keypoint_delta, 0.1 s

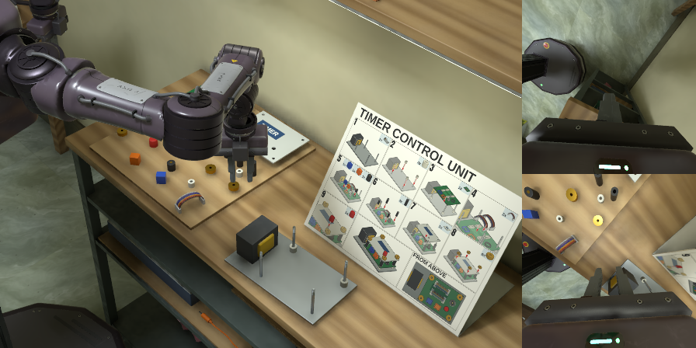R -44 1169 1311, 0 100 0, 100 0 1, 25. L -527 1170 1769, 0 100 0, 35 0 94, 0. Base. Camera 1307, 0 66 75, 100 0 0

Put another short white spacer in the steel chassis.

R461501534496500499505500499 L500500500502500504499500496 B500500500
